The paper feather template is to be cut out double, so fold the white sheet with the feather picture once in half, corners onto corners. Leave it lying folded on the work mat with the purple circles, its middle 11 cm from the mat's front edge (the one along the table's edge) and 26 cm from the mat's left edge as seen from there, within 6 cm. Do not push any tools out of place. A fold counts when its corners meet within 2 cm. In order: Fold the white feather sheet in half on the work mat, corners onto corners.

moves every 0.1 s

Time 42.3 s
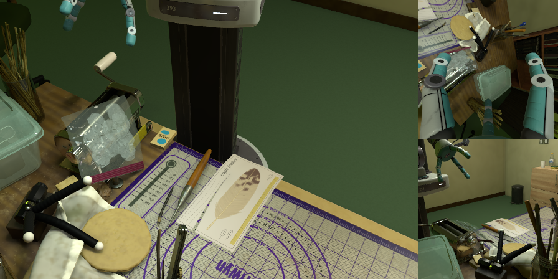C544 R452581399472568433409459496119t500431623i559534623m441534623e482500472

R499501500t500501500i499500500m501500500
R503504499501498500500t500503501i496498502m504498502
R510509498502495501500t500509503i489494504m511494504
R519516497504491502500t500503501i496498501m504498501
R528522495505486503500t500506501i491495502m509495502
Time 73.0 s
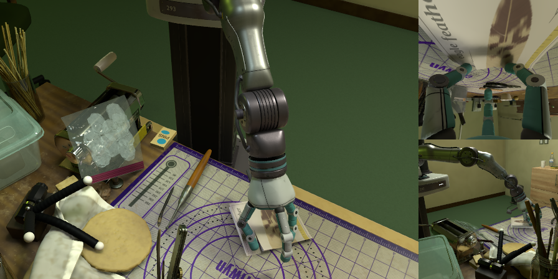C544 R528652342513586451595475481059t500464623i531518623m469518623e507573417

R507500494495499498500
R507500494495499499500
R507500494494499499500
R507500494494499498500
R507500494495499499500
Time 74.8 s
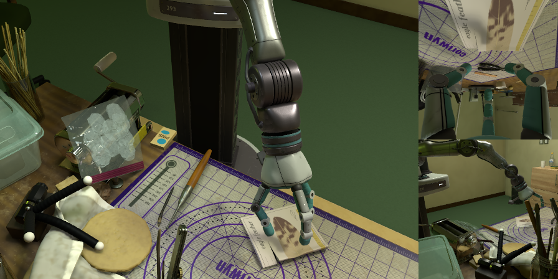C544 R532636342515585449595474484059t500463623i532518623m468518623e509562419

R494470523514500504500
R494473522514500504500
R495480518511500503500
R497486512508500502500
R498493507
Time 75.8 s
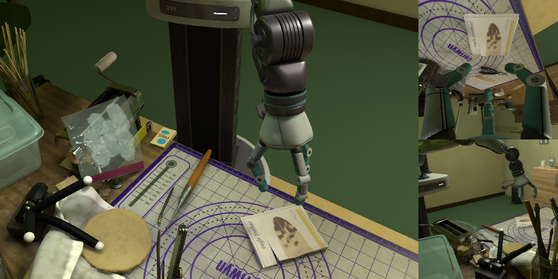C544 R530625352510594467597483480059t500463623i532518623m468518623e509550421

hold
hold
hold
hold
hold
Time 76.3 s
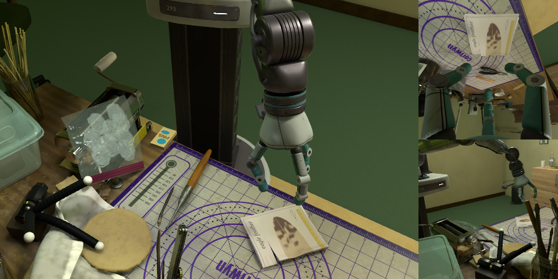C544 R530625352510594467597483480059t500463623i532518623m468518623e509550421

done
